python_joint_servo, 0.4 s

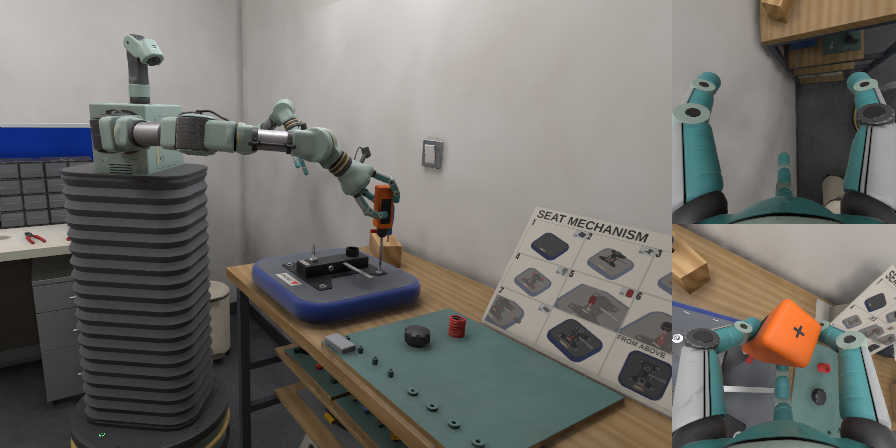R joints 94 36 -101 48 -83 42 -120, 809 -313 240, 73 26 -63, 41 -91 9, 44, tips 0 -38 146, 22 15 145, -23 11 145. L joints 62 61 -38 113 -132 103 -108, 535 305 266, 50 -31 -81, -51 -86 1, 142, tips 0 82 147, 71 -41 147, -71 -41 147. Torso joints 414. Base. Camera 768 -1505 479, -7 97 -24, 100 8 3
right.servo_j([1.647, 0.621, -1.756, 0.844, -1.444, 0.734, -2.103])
right.gripper.move(0.044)
right.move_thumb(0.000, -0.038, 0.146)
right.move_index(0.022, 0.015, 0.145)
right.move_middle(-0.023, 0.011, 0.145)
left.servo_j([1.088, 1.067, -0.657, 1.979, -2.309, 1.791, -1.892])
left.gripper.move(0.142)
left.move_thumb(0.000, 0.082, 0.147)
left.move_index(0.071, -0.041, 0.147)
left.move_middle(-0.071, -0.041, 0.147)
torso.move(0.414)
base.move(0.000, 0.000, 0.000)

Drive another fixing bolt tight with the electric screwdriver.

right.servo_j([1.656, 0.619, -1.757, 0.838, -1.442, 0.748, -2.109])
right.gripper.move(0.029)
right.move_thumb(0.000, -0.007, 0.134)
right.move_index(0.012, -0.007, 0.136)
right.move_middle(-0.016, -0.005, 0.139)
left.servo_j([1.088, 1.066, -0.658, 1.977, -2.309, 1.791, -1.893])
